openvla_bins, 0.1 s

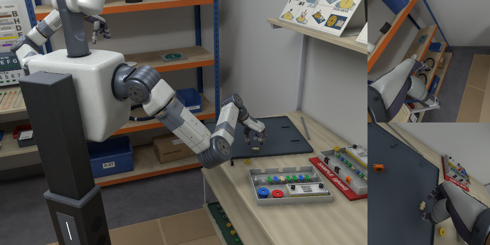R 320 88 1525, 6 90 44, 99 0 -13, 24, tips 15 20 124, 15 74 125, 6 44 74, -10 40 66, -22 39 60. L -407 -413 1690, 6 90 44, -41 42 -81, 96, tips 15 12 123, 21 -106 124, 4 -106 125, -13 -107 122, -28 -104 102. Base. Camera 814, -6 -90 -44

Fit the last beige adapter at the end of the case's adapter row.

129 133 130 128 128 128 65 128 128 128 128 128 128 128 128 128 128 128 128 128 128 128 128 128 128 128 128 128 255 128 128 128 128 128 128 128 128 128 128 128 128 128 128 128 128 128 128
